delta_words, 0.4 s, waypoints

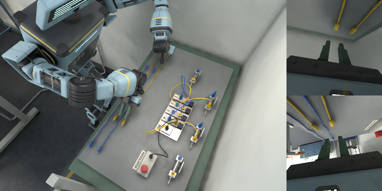R -113 854 399, -36 67 -65, 87 -2 -50, 23. L 160 853 877, 36 67 65, -87 -1 50, 23. Base. Camera 939, -1 86 52, 100 1 0

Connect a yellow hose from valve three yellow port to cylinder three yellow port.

R left 4 down 59 near 11 cw 1 L right 6 down 59 away 6 B500500500
